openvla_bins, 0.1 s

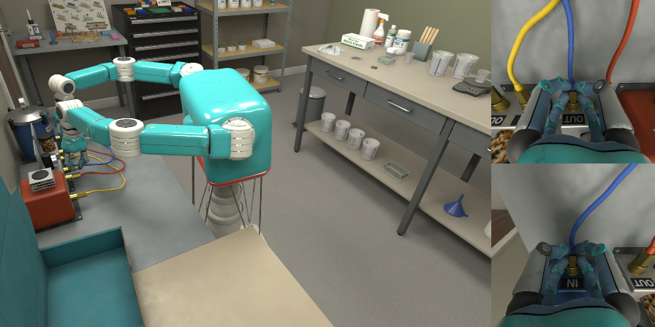R -732 -116 1347, -17 85 50, -23 46 -86, 13, tips 0 -12 121, 11 0 121, 0 15 121, -17 0 121. L -607 9 1179, -16 85 50, 96 26 -13, 13, tips 0 10 122, 12 0 122, 0 -16 122, -16 0 122. Base. Camera 768, 5 -81 -58

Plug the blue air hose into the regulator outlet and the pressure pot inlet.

128 128 128 128 128 128 0 128 128 128 128 128 128 128 128 128 128 128 128 128 128 128 128 128 128 0 128 128 128 128 128 128 128 128 128 128 128 128 128 128 128
